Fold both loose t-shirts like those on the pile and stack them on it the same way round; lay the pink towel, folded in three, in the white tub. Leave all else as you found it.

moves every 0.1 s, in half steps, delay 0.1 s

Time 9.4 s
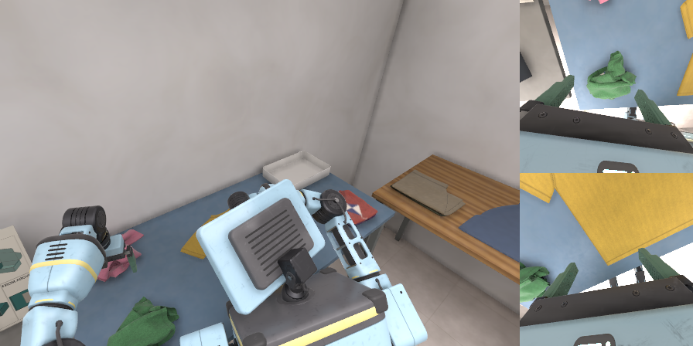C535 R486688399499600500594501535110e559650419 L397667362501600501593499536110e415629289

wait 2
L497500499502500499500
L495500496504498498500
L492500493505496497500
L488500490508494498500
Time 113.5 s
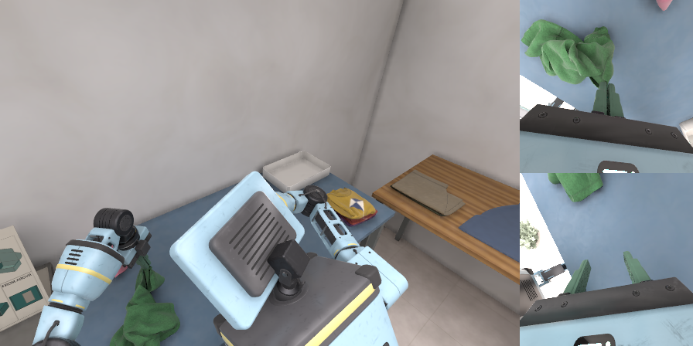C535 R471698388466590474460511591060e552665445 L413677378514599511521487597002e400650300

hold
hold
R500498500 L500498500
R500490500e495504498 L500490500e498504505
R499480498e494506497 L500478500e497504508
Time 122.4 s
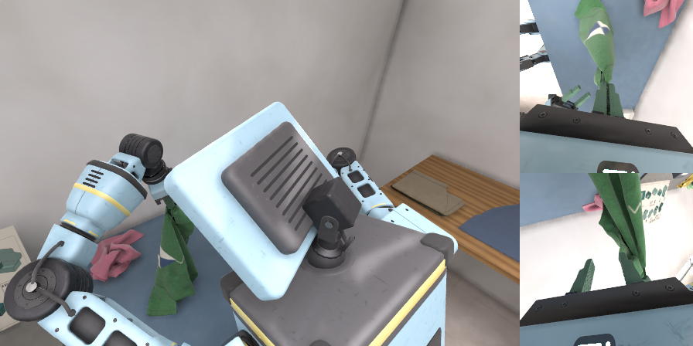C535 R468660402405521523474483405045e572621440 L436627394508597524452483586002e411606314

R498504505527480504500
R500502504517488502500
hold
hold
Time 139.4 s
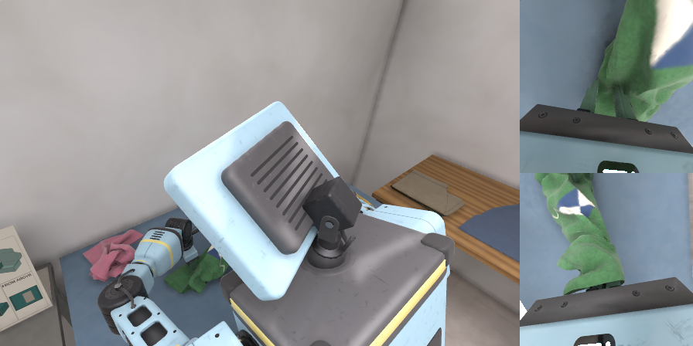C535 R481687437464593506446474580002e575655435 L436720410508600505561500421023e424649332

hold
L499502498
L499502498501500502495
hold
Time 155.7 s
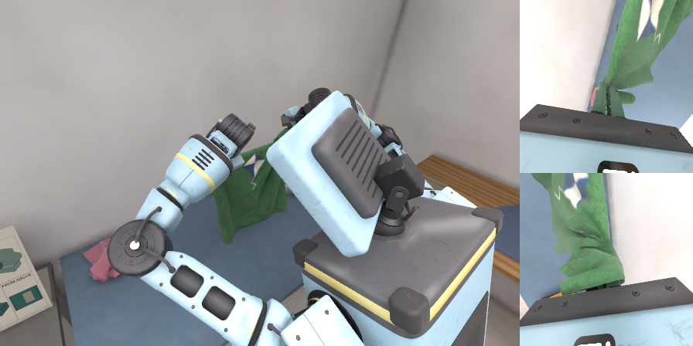C535 R518608457453579540442438553002e606606456 L469609420472578556554561442004e447597329

R497512499508472485500 L503516501496500497500
R497512499509472482500 L504514503496500497500
R499512498509472482500 L504514503496500497500
R499510498510472484500 L503516501496500497500
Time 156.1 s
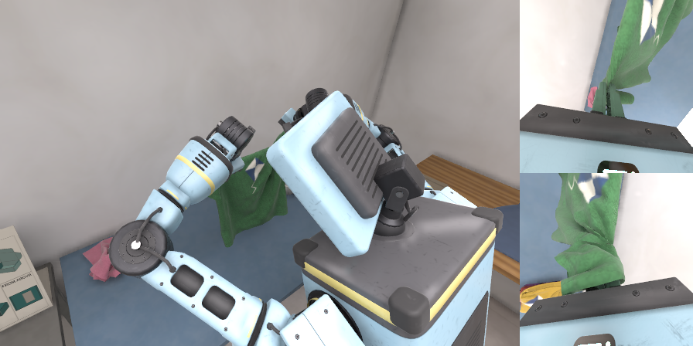C535 R517611457455582536425444535002e605606456 L469612420473580554556558441004e447598330

R497510499508472485500 L503516501496502497500
R496510497510472484500 L503516501496502497500
R498510496510472484500 L501516502496500497500
R499510498509472482500 L503514501496500497500
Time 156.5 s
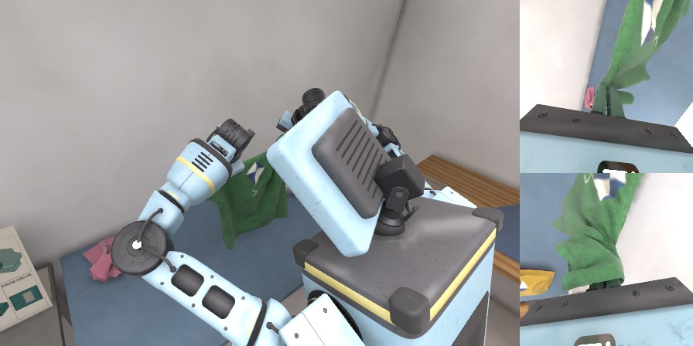C535 R517613457458585533413452514002e604606456 L470615420475582552556555439004e446600331

R500510500507472483500 L503514501496500497500
R497508499508472485500 L503516501496500497500
R497508499510472484500 L504516503496500497500
R499508498510472484500 L504514503496500497500
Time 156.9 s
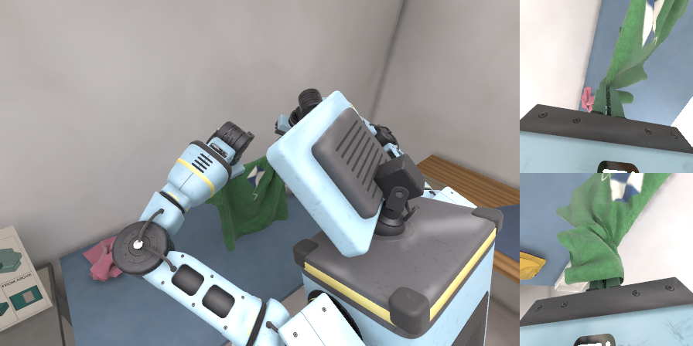C535 R517615456462588530407463492002e602606455 L470619421477584549557553437004e446601332

R499508498510472484500 L501514502496500497500
R499506498508472485500 L501514502496500497500
R499506498508470485500e498488496
R500506500506468486500 L500502500
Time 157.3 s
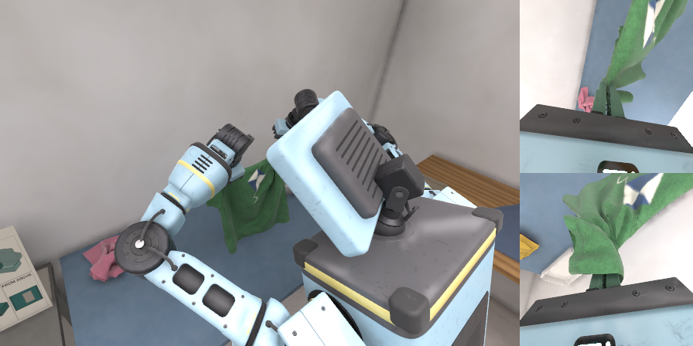C535 R516617456467590529408476470002e600605455 L471622421479586547558550436004e446602333

R500506500506466486500
R499506498506466486500
R497506499505468488500e496492497
R497506499505468488500e504480495
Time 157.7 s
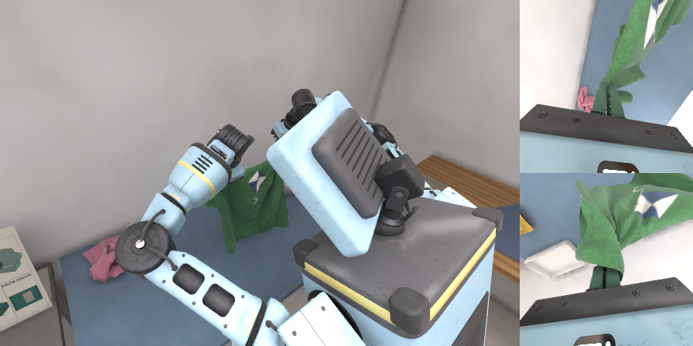C535 R516618456470592526416488447002e600604454 L471622421479586547558549436004e446603333

R500506500507466487500
R502504499507466487500
R500506500504466487500 L500502500
R497504499504468487500
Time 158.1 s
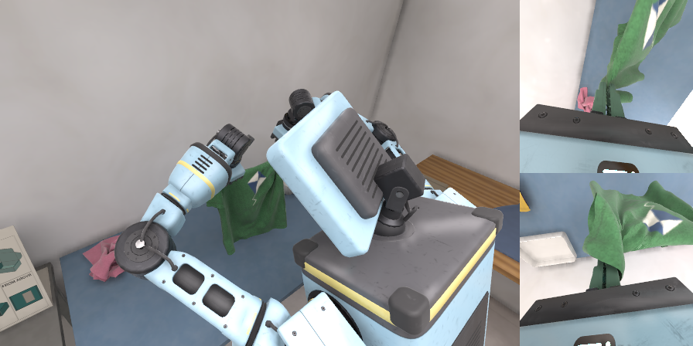C535 R516620456473593523431498427002e600602454 L471622421479586547558550436004e446603333

R499506498506468486500
R499504498507468487500
R500504500507466487500
R500504500506466486500e499484494
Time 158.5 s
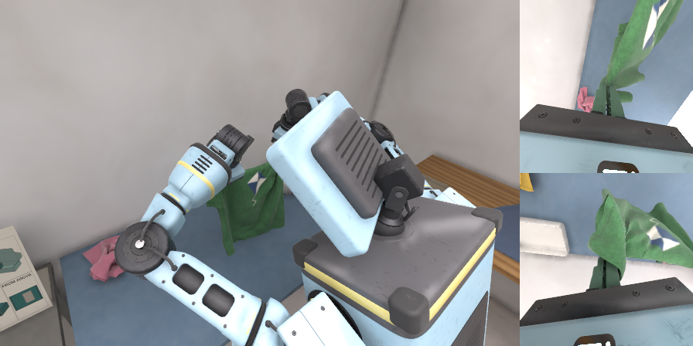C535 R516621456477595521451507413002e598601453 L471622421479586547559549436004e446603333

R500504500506468486500e503476492
R499502498505468488500
R499504498505466488500
R500502500505468488500
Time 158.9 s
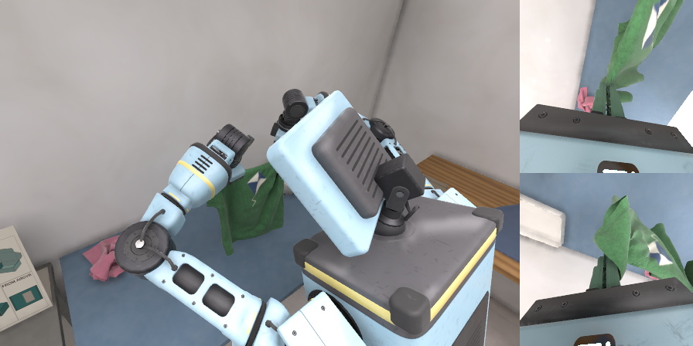C535 R515622455481596520475515404002e597598452 L471622421479586547558550436004e446602333

R501500502504482491500
hold
hold
hold
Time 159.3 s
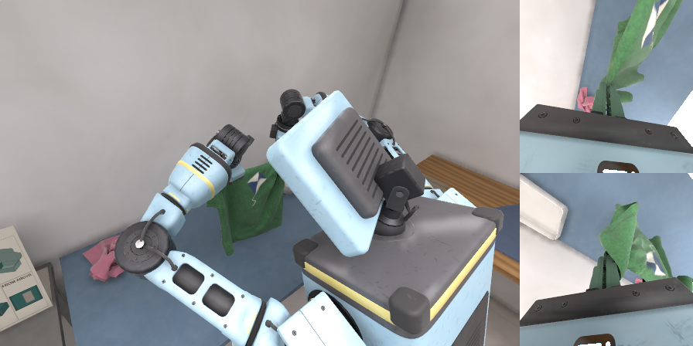C535 R515622456484597521491519402002e595598451 L471622421479586547559549436004e446603333

hold
R500500500500498500500
hold
hold
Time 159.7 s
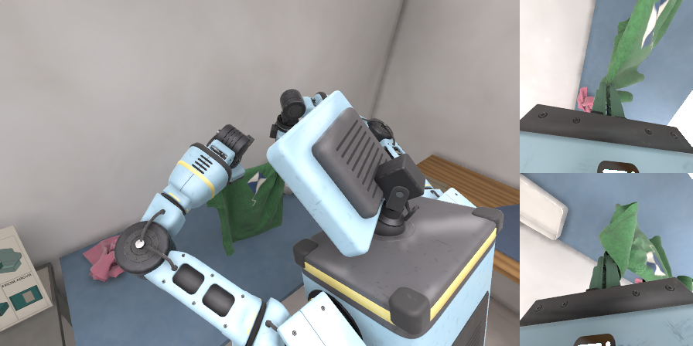C535 R515622456484597521491519402002e595598451 L471622421479586547559550436004e446603333

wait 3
R476500533501508511500 L474500532504500503500
R453502565503516519500e487504498 L447500563508500507500e509506522
R442504580505518522500 L439502574511498508500e511504526
R444502579506518524500 L440500572511498508500e513506529
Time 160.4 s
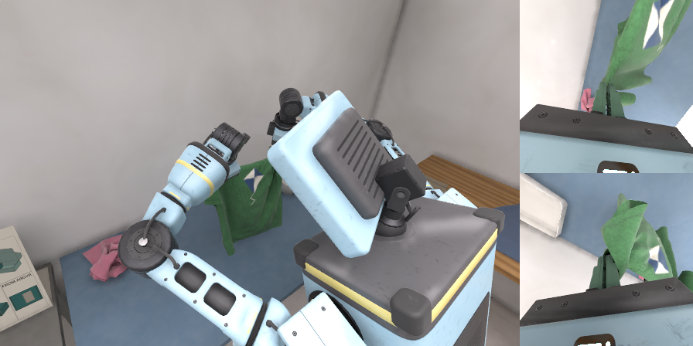C535 R511622462479595522484519403002e594599451 L465622427477584549557552437004e447603335

R449500571507518526500 L443498568512498510500e514506527
R452500568508518525500 L446500564512498510500
R453502565508518523500 L449500563512498510500
R452506563506518524500 L450506560511498508500
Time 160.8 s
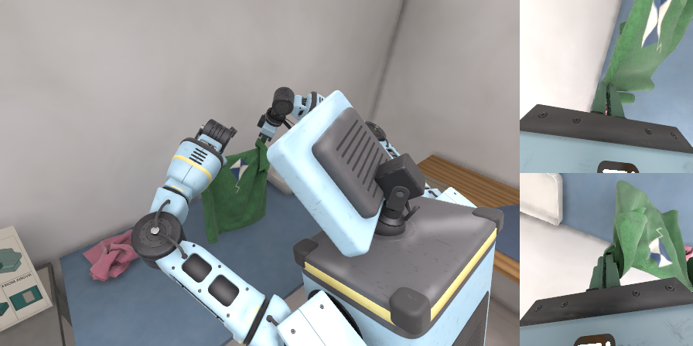C535 R499622478466589530468519407002e589601450 L453622442471579555555560442004e450604341

R455502562507518526500 L453502558514500509500
R460500557507518526500 L456500554512500510500
R464502552506518524500 L460500548512498510500
R464504548506518524500 L463502546512498510500
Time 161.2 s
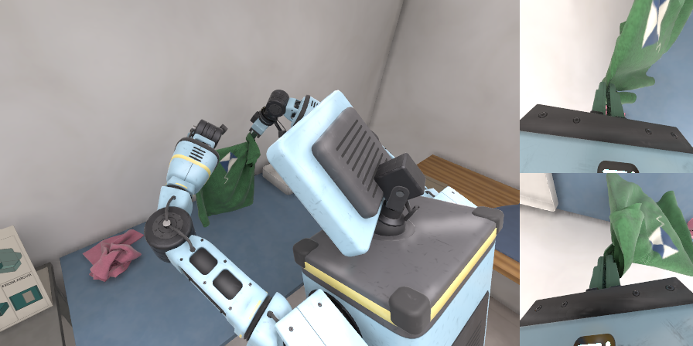C535 R490623491456581538453515413002e584604449 L443623455466572560552568448004e454607348

R467504544506518524500 L466504543511498508500
R469504541506518524500 L468504539511498508500
R475504538506518524500 L471502535512498510500
R477504534506518524500 L474504532512498510500
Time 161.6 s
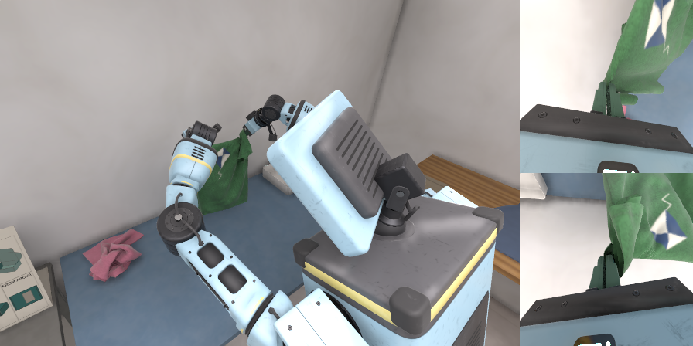C535 R483624500448572547440509420002e580608447 L435624464461566565549574454004e458609354

R479506529506518524500 L478504527511498508500e509504509
R479506524506518524500e501510502 L482506525511498508500
R483506520506518524500e502510504 L483504520511498508500
R489504517505518522500 L488506515511498508500
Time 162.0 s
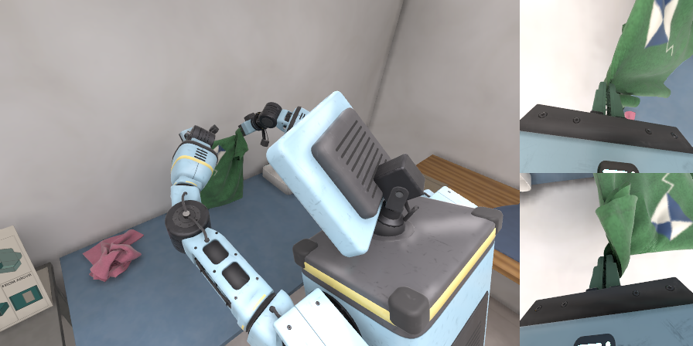C535 R478626507443560556429500429002e579611448 L430625470457558569544580461004e461611357

R491520514502512512500 L490524512
R492536511499504503500 L492544511500500500500
R492548511 L492560511
R493560508497500499500 L495572507499502498500
